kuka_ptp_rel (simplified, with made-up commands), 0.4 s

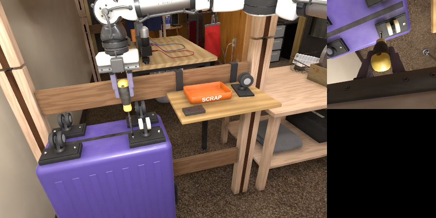R joints 41 102 -102 60 -74 86 83, 881 -133 849, -1 0 -100, -91 -41 1, 31. Torso joints 543. Base. Camera 568 364 1101, 32 -82 -48, -94 -32 -7

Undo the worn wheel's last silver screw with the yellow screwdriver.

PTP_REL {A1 0.64, A2 -1.35, A3 2.70, A4 0.31, A5 -2.71, A6 1.92, A7 -50.21}
GRIP(23.8)
